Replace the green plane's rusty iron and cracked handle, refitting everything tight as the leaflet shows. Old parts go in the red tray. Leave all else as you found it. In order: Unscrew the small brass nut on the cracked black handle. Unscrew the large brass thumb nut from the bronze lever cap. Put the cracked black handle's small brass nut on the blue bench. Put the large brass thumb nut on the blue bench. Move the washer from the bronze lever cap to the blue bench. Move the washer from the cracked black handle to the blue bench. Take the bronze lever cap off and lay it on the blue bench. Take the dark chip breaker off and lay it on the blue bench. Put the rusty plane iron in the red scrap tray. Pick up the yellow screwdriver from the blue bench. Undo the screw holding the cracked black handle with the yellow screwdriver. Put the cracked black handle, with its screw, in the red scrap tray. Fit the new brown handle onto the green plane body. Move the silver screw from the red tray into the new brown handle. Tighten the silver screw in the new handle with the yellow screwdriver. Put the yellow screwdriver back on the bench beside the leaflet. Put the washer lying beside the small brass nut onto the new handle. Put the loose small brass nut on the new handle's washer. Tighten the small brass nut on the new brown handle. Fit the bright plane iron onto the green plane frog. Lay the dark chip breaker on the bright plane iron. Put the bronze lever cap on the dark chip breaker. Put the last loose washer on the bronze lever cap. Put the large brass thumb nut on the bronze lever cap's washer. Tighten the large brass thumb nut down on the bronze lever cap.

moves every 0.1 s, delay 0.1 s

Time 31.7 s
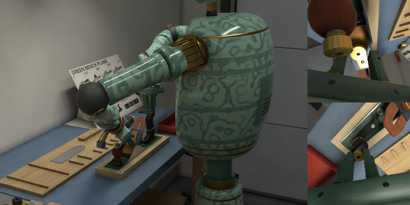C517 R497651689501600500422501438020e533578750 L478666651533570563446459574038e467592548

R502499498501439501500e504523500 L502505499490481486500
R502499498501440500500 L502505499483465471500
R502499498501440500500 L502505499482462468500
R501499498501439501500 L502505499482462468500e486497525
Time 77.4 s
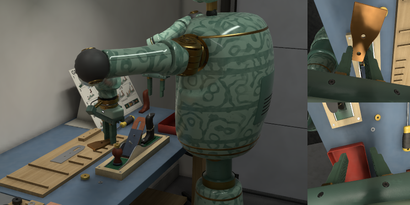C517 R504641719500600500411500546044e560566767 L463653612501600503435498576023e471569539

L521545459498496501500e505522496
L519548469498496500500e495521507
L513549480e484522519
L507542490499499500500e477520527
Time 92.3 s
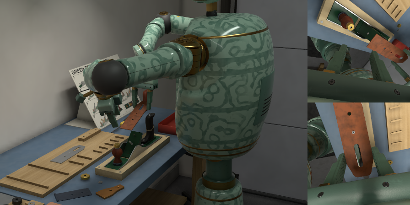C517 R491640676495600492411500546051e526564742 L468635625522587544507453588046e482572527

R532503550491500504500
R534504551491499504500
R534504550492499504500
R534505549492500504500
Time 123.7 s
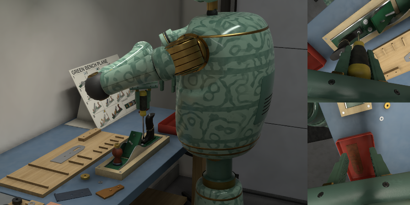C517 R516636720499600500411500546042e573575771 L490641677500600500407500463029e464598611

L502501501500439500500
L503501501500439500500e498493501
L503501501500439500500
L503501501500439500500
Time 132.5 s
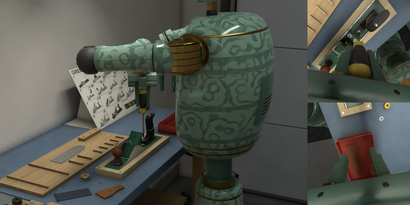C517 R516636721500600500411500546042e573575771 L489638676500600500600500494029e459577611

L502499502500560502500e504529499
L503500502500560501500
L503500502500560501500
L503500503501560501500e507530501
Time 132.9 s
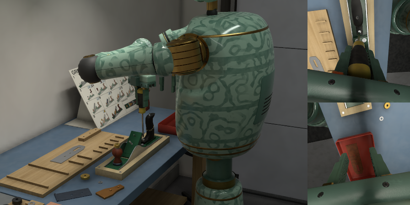C517 R516636721500600500411500546042e573575771 L489638676500600500561500420029e460584610

L503499503501560501500
L503499503500560501500e510530503
L504498503501560501500
L505499502501560501500
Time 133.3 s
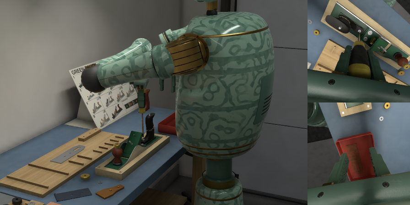C517 R516636721500600500411500546042e573575771 L489638677500600500479500402029e462592611

L504499502501560502500e512529504
L504498502501560502500e513529505
L505498502500559501500e510521504
L505499502500556501500e508514504
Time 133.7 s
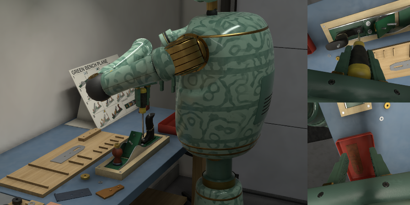C517 R516636721500600500411500546042e573575771 L490638677500600500412500453029e465600612

L504505502501536501500e507513501
L503509502501510500500
L502507501501478500500
L501502501501454501500
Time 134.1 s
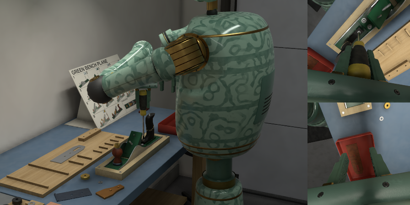C517 R516636721500600500411500546042e573575771 L490641677500600500401500489029e466602611

L501501501500442500500e497494500
L501502502500440500500
L502502501500439500500
L502502501500439500500e498494500
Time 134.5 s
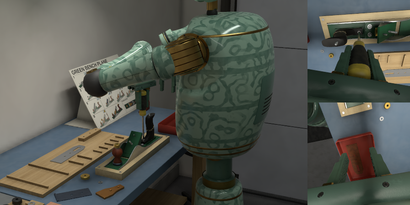C517 R516636720500600500411500546042e573575771 L489641677500600500439500421029e463596611

L502502501500439500500
L502502501500439500500
L503502500500440500500e499496500
L503502500501439501500
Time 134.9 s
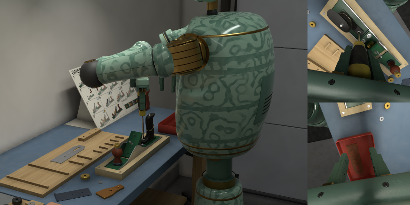C517 R516636720500600500411500546042e573575771 L489641676500600499519499402029e461588611

L504502500501439501500
L503502501501439500500
L504502502500439500500e500496502
L504502502500439500500e500498501
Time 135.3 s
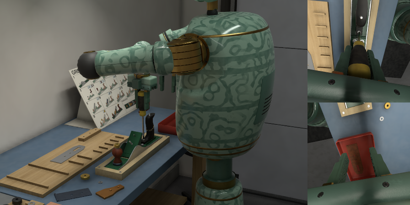C517 R516636720500600500411500546042e573575771 L489641676500600500587500451029e459581611

L504502501501440501500e500497501
L504502501501440501500
L504502502501439501500
L504502503500439501500
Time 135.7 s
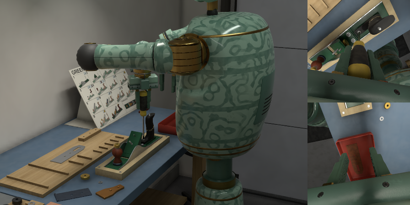C517 R516636720500600500411500546042e573575771 L490641676500600500594500533029e459574612

L504502503500439501500e501497503
L504502502500439501500
L503502502501439501500
L503503502500444501500
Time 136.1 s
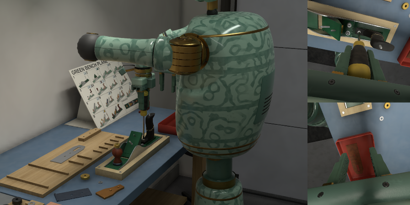C517 R516636721500600500411500546042e573575771 L491641676500600500536500593029e460567614

L503503502500464501500
L503503501500484501500
hold
hold
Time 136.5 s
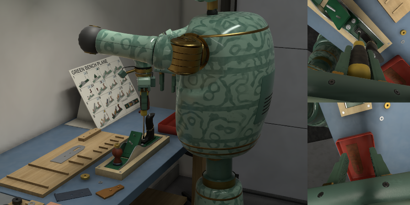C517 R516636721500600500411500546042e573575771 L491640677500600500494500600029e461561615

L502496501500497499500
L501491501500499499500
L501491500500520499500
L502496500501545500500e495530494
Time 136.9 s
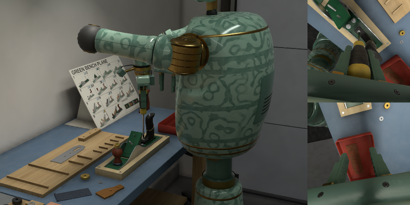C517 R516636721500600500411500546042e573575771 L490638677501600500495500600029e461560614

L503500500501557500500e496536497
L502501500500559501500
L502500501500560501500
L503499501500560501500e500532500
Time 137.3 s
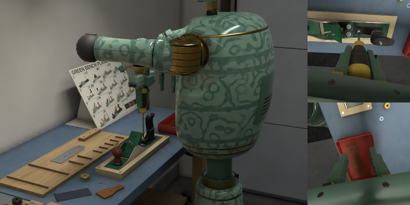C517 R516636721500600500411500546042e573575771 L489638676502600499569500573029e459567612

L503500501500560501500
L502500501501560501500
L502500502501560501500
L503500502501560501500e503531500
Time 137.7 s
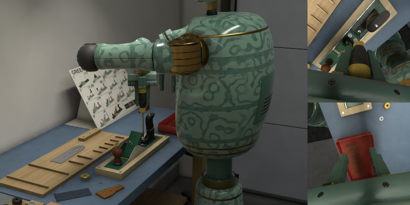C517 R516636721500600500411500546042e573575771 L489638676500600498600500495029e459575612

L504500502500560502500
L504500502500560502500
L503499502501560501500e506531499
L503499501501561501500
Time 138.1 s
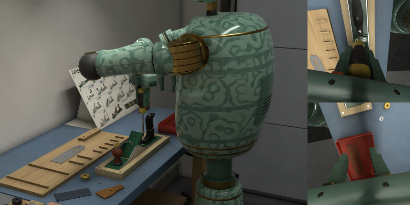C517 R516636721500600500411500546042e573575771 L489638677498600498561500421029e460582613

L503499501501560501500
L504499501500560501500e508532500
L505499502500560501500e510533500
L505499502501560501500e511532500
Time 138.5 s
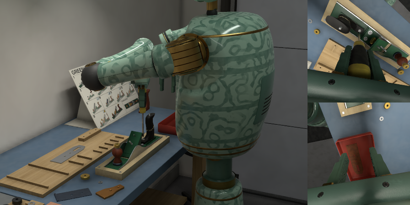C517 R516636721500600500411500546042e573575771 L490638677498600500479500402029e462591612

L504498501501560501500e511530499
L504499500501560501500e513531500
L503499501501560502500e511524501
L503499502501556502500
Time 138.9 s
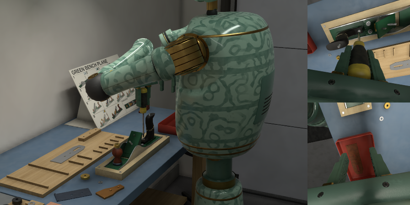C517 R516636721500600500411500546042e573575771 L490638677499600502412500453029e464600611

L503504502501536501500
L503509501500510500500
L503507501500478500500
L503502502501454501500
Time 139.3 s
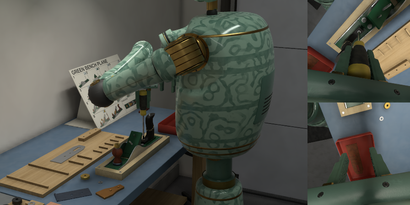C517 R516636721500600500411500546042e573575771 L490641677500600502401500489029e467605610

L502501503500442500500e497493503
L502501503500439500500
L502501503500439500500
L502502502501439500500e498493502
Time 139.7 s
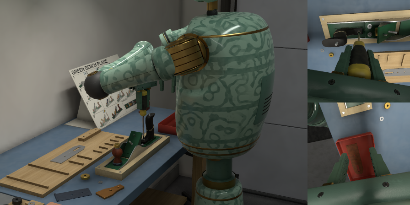C517 R516636720500600500411500546042e573575771 L490641677498600501439499421029e464598611

L502502502501439500500
L503502502501439501500e499495501
L503502502500440501500
L502502502501439500500
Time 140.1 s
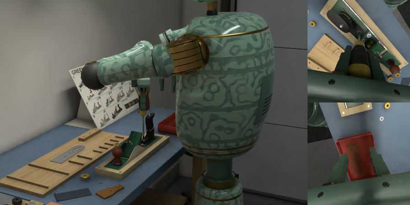C517 R516636720499600500411500546042e573575771 L490640677498600499520499402029e461590612

L502502502501439500500e499495500
L502502502501439501500
L503502502500440501500
L503502502501439501500e499496500
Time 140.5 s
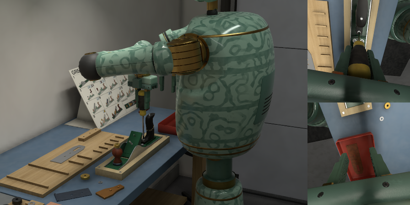C517 R516636720500600500411500546042e573575771 L490640676499600497587499451029e460582612

L503503501501439501500
L502503501501439501500
L502503501501439500500
L503503501500439501500e500498500
